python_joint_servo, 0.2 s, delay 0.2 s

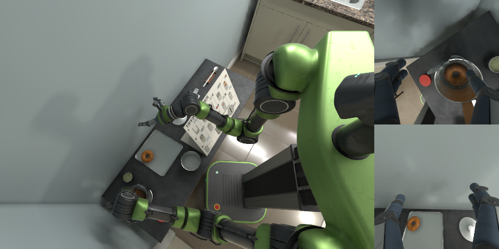R joints 8 -7 138 28 -70 90, 556 -276 1101, 77 -35 -53, -42 -91 0, 126, tips 0 -73 145, 12 72 147, -12 72 147. L joints -9 22 93 16 -92 120, 627 151 944, 10 32 -94, 38 -89 -26, 117, tips 0 68 145, 12 -67 146, -12 -66 146. Torso joints 658. Base. Camera 316 123 1937, 6 -38 -92, -100 -5 -4
right.servo_j([0.146, -0.120, 2.410, 0.481, -1.225, 1.563])
right.gripper.move(0.126)
right.move_thumb(0.000, -0.073, 0.145)
right.move_index(0.012, 0.072, 0.147)
right.move_middle(-0.012, 0.072, 0.147)
left.servo_j([-0.157, 0.382, 1.619, 0.274, -1.610, 2.088])
left.gripper.move(0.117)
left.move_thumb(0.000, 0.068, 0.145)
left.move_index(0.012, -0.067, 0.146)
left.move_middle(-0.012, -0.066, 0.146)
torso.move(0.658)
base.move(0.000, 0.000, 0.000)

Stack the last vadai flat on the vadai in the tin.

right.move_thumb(0.000, -0.072, 0.145)
left.servo_j([-0.120, 0.408, 1.578, 0.504, -1.643, 2.085])
left.gripper.move(0.090)
left.move_thumb(0.000, 0.054, 0.146)
left.move_index(0.012, -0.053, 0.146)
left.move_middle(-0.012, -0.054, 0.146)
